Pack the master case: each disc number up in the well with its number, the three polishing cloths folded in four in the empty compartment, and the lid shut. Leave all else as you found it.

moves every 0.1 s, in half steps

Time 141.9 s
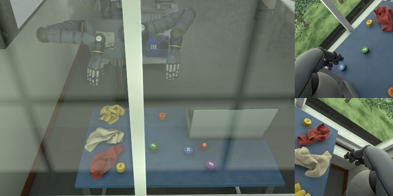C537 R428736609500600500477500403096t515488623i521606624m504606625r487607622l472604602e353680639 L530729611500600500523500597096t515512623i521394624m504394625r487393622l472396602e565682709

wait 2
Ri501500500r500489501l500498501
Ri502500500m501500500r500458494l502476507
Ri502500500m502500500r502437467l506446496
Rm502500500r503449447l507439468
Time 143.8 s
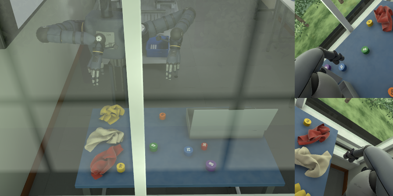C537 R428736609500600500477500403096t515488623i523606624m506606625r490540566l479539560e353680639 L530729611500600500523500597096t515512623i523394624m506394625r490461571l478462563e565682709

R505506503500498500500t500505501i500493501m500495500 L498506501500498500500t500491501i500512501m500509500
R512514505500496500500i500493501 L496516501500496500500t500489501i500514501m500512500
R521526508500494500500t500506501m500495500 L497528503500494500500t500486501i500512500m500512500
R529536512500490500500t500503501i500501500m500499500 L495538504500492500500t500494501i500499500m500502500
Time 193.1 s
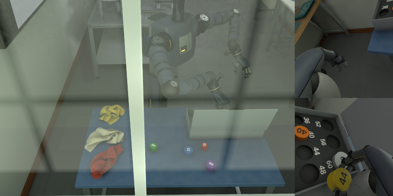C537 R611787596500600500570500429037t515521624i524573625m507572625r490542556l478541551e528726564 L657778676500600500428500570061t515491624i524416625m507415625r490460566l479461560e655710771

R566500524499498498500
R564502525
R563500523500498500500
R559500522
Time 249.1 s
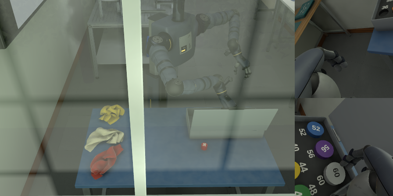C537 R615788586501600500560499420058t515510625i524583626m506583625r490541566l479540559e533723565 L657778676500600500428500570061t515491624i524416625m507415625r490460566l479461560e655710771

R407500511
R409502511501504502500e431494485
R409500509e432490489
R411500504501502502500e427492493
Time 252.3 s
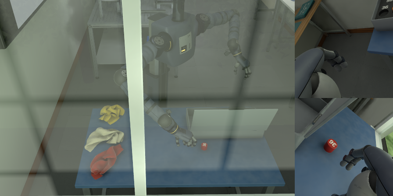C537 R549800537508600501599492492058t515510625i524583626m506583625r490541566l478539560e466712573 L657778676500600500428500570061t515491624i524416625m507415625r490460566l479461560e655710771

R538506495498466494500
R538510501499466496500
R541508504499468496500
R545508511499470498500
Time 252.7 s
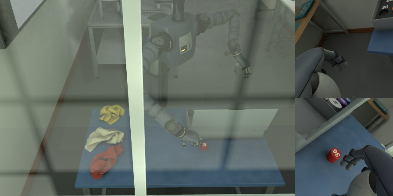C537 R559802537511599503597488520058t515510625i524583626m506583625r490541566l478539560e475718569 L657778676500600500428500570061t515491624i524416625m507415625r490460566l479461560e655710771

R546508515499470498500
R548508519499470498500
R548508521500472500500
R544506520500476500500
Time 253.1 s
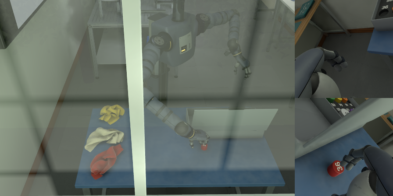C537 R570804541511599505591488541058t515510625i524583626m506583625r490541566l478539560e485723566 L657778676500600500428500570061t515491624i524416625m507415625r490460566l479461560e655710771

R537504518500480500500
R527504513500484500500e529504493
R519502509500488500500
R510500505
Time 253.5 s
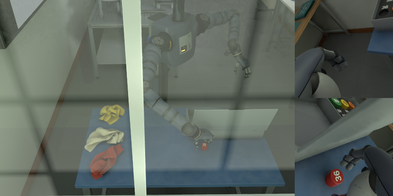C537 R575805544510599506586488550058t515510625i524583626m506583625r490541566l478539560e492724564 L657778676500600500428500570061t515491624i524416625m507415625r490460566l479461560e655710771

hold
hold
hold
R505504503499500502500t500504500i500496500m500497500
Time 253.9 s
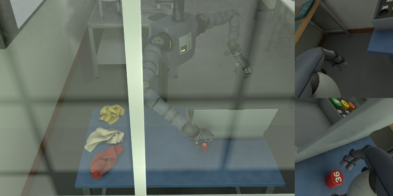C537 R575805544510599506586488550058t515510625i524583626m506583625r490541566l478539560e492724564 L657778676500600500428500570061t515491624i524416625m507415625r490460566l479461560e655710771

R508510506i500498500m500498500r500500499
R513514509499500502500t500511499i500495499m500495499r500500498l501501498
R513520509497500505500t500502500i500499500m500499500r500499500l501500500
R509524508t500508499i500495499m500495499r500500499l500500499
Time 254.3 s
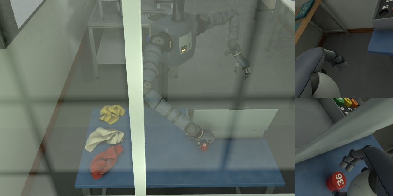C537 R577808546507600504586492550046t515517624i524579625m506579625r490540565l479539559e495726564 L657778676500600500428500570061t515491624i524416625m507415625r490460566l479461560e655710771

R504524505t500496500i500501500m500501500r500500501l500500501
R502520501
R500514500m500502501
R500506500t500498500
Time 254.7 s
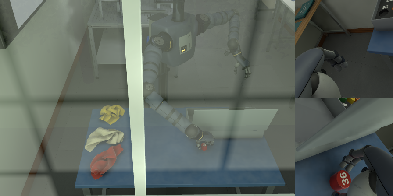C537 R578812546507600505586492550050t515514624i524579625m506579625r490540566l479539560e496728564 L657778676500600500428500570061t515491624i524416625m507415625r490460566l479461560e655710771

hold
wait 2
Rt500509500i500492500m500491499
Rt500512500i500488500m500488499
Rt500512500i500488500m500488500
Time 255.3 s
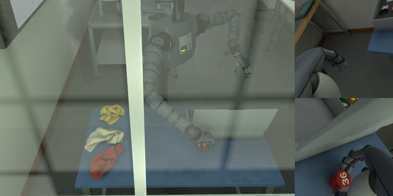C537 R578812546507600504586492550036t515521624i524573625m506572625r490540566l479539560e496728564 L657778676500600500428500570061t515491624i524416625m507415625r490460566l479461560e655710771

Rt500501500i500501500m500499500
Rt501508498i500499499m500497498r500500498l500500498
Rt501516496i499495499m500494497r500500497
Rt501519495i499491498m499491497l501500497
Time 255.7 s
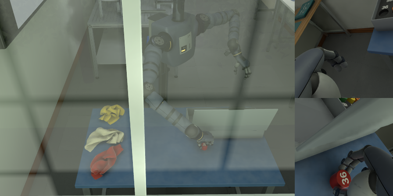C537 R578812546507600504586492550030t516525624i524570625m506570625r490540564l479539558e496728564 L657778676500600500428500570061t515491624i524416625m507415625r490460566l479461560e655710771

Rm499490497r500500497
Rt501519495i499490498m500488497r500500497l501501497
Rt501516496i499492498m500490497r500500497
Rt501513497i499494499m500492498r500500497l500500498
Ri499495499r500500497l500500498
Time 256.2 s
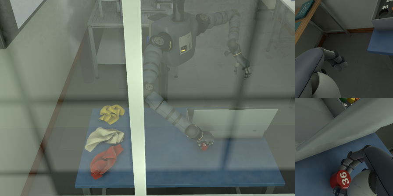C537 R578812546507600504586492550029t515525624i524568625m506569625r490540560l479540555e496728564 L657778676500600500428500570061t515491624i524416625m507415625r490460566l479461560e655710771

Rl500500498
R500496500t500513497r500501498l500501498
R500490500
R498484499
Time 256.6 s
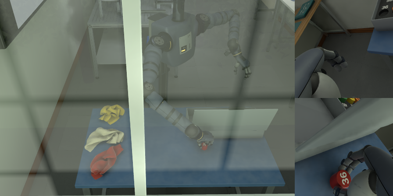C537 R578811546507600504586492550029t515525624i523569625m506569625r491541558l479541552e496728564 L657778676500600500428500570061t515491624i524416625m507415625r490460566l479461560e655710771

R493478496r499501499l500501499
R485472492500502500500
R478470488500504500500
R468470485500508500500r500501499e469474501
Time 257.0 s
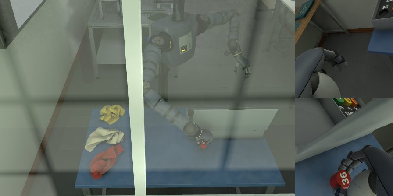C537 R575806544507600504587492549029t515525624i523569625m506569625r490542557l478542551e492725564 L657778676500600500428500570061t515491624i524416625m507415625r490460566l479461560e655710771

R461474481500514500500
R453478476502520499500
R445482477501524498500
R444484479499528498500
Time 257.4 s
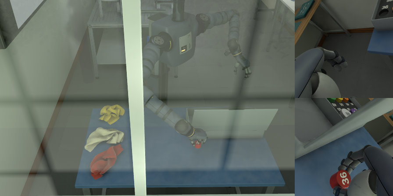C537 R565801539508600503593491537029t515525624i523569625m506569625r490542556l478542551e482720566 L657778676500600500428500570061t515491624i524416625m507415625r490460566l479461560e655710771

R446486481500532500500
R450486486502534499500
R454488493502534501500
R460490498501532504500
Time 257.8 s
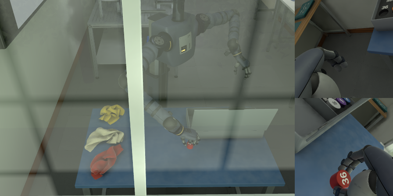C537 R554798536509600502599491513029t515525624i523569625m506569625r490542556l478542551e471715570 L657778676500600500428500570061t515491624i524416625m507415625r490460566l479461560e655710771

R463490501499532504500t500514496m500491497
R466490504499534504500
R466492506501534504500
R466492506501534504500t500516496i499493498m500490497
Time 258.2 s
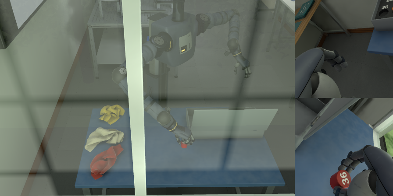C537 R547796536506600500599494491029t515525624i523569625m506569625r490542556l478542551e463710575 L657778676500600500428500570061t515491624i524416625m507415625r490460566l479461560e655710771

R466492506501534504500t500517495i499492498
R469492507502532506500t501519495i499491498m500489496
R469492507502532506500i499492498
R472490512501534504500
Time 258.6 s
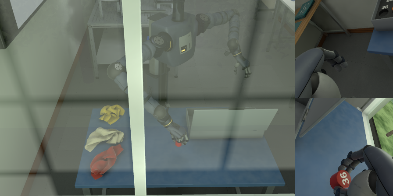C537 R539795538502600500593498464028t514525624i524568625m506569625r490542556l478542551e456706579 L657778676500600500428500570061t515491624i524416625m507415625r490460566l479461560e655710771

R475492522501534504500
R481492535501532504500
R489490547501532504500
R498488561501532502500e479496521
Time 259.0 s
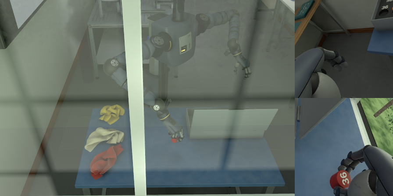C537 R535793545500600501582500443028t514525624i523568625m506569625r490542556l478542551e452702584 L657778676500600500428500570061t515491624i524416625m507415625r490460566l479461560e655710771

R504488576501532502500 Le501498496
R508488583501530502500e490500509
R515488583501528502500e500506500 Le498500501
R521490577502526501500
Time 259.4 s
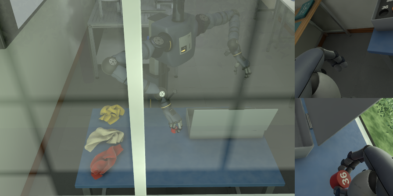C537 R536790562499600501567502426028t514525624i523568625m506569625r490542556l478542551e449703586 L657778676500600500428500570061t515491624i524416625m507415625r490460566l479461560e655710771

R533490567502522499500
R547494559500516500500
R561494549500512500500
R572494539500508500500e585534435
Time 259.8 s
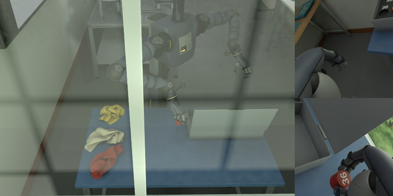C537 R544788574499600501558501418028t514525624i523568625m506569625r490542556l478542551e459708577 L657778676500600500428500570061t515491624i524416625m507415625r490460566l479461560e655710771

R580496530e598534437
R585496527500502500500
R587496526500504500500
R587494526
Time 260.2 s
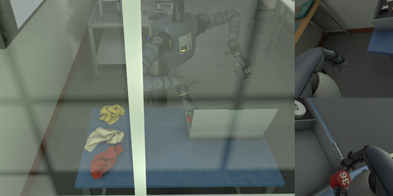C537 R563787582500600501554501416028t514525624i523568625m506569625r490542556l478542551e481716565 L657778676500600500428500570061t515491624i524416625m507415625r490460566l479461560e655710771

R587496526498502501500
R587496524498502501500e613524481
R587496524499504498500e609516488
R589496523499506498500
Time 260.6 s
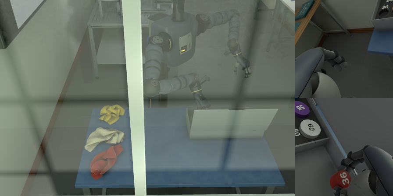C537 R582787587500600500552500415028t514525624i523568625m506569625r490542556l478542551e505721561 L657778676500600500428500570061t515491624i524416625m507415625r490460566l479461560e655710771

R587496524498506499500
R586498522498508499500
R587498520498510499500e599514518
R587498520498512499500e599510524
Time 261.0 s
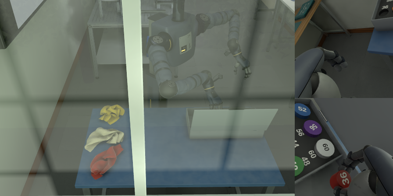C537 R601786592500600499547499412028t514525624i523568625m506569625r490542556l478542551e527725564 L657778676500600500428500570061t515491624i524416625m507415625r490460566l479461560e655710771

R589496519498512499500e595510530
R588498522498510499500e588512536
R588498522497510497500e585510541
R587500520497512497500e582506544
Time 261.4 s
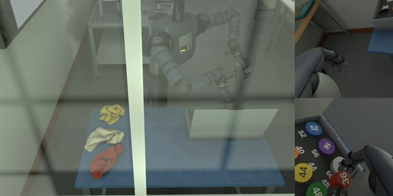C537 R620786597501600497539497408028t514525624i523568625m506569625r490542556l478542551e547727571 L657778676500600500428500570061t515491624i524416625m507415625r490460566l479461560e655710771

R585500518498512499500
R583498519498510499500
R579500518498510499500
R574504515497510497500
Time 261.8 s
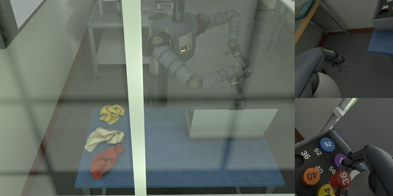C537 R636786600501600496532496405028t514525624i523568625m506569625r490542556l478542551e563728583 L657778676500600500428500570061t515491624i524416625m507415625r490460566l479461560e655710771

R569508513497510497500
R562508511498508499500
R557510508498508499500
R550510506499508498500t503519495m500489496e540494549
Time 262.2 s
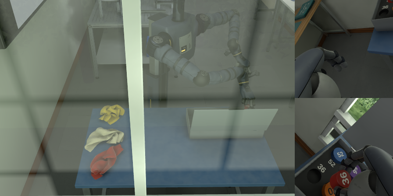C537 R651788603501600494525494403028t514525624i523568625m506569625r490542556l478542551e574730595 L657778676500600500428500570061t515491624i524416625m507415625r490460566l479461560e655710771

R543508506499506498500
R535504504499506498500
R522506504
R513504502t501516496i499493499m499490497
